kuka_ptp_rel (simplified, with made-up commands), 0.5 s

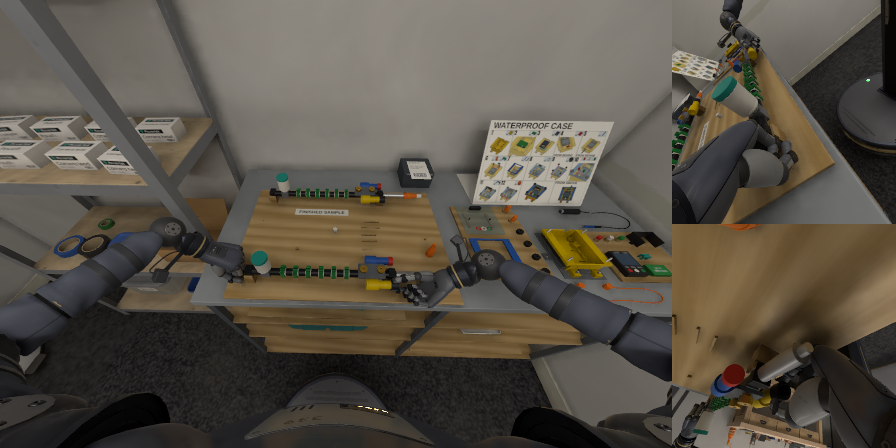R joints 29 62 -60 100 119 -57 101, 395 -154 60, -3 100 1, -17 1 -98, 11, tips 16 28 124, 15 65 125, 7 44 67, -10 42 59, -22 40 54. L joints 25 61 -41 94 99 -69 -78, 428 306 16, 0 0 -100, 0 100 0, 0, tips 35 -65 102, 21 -42 64, 5 -40 64, -10 -37 59, -22 -37 55. Torso joints 783. Base. Head 2 50. Camera 127 3 630, 64 2 -77, 3 -100 0

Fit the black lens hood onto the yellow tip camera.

R: PTP_REL {A1 -0.72, A2 1.52, A3 0.98, A4 -1.04, A5 1.81, A6 -1.47, A7 -2.40}
R: GRIP(17.5)
R: SET_thumb({thumb_x 0.0, thumb_y -10.4, thumb_z 1.3})
R: SET_index({index_x -0.2, index_y 9.4, index_z 1.0})
R: SET_middle({middle_x 0.1, middle_y -0.3, middle_z -1.1})
R: SET_little({little_x 0.1, little_y 0.0, little_z -1.2})
L: PTP_REL {A1 -0.04, A2 0.00, A3 0.03, A4 -0.13, A5 0.09, A6 -0.02, A7 -0.17}
L: SET_middle({middle_x 0.6, middle_y 0.2, middle_z -1.2})
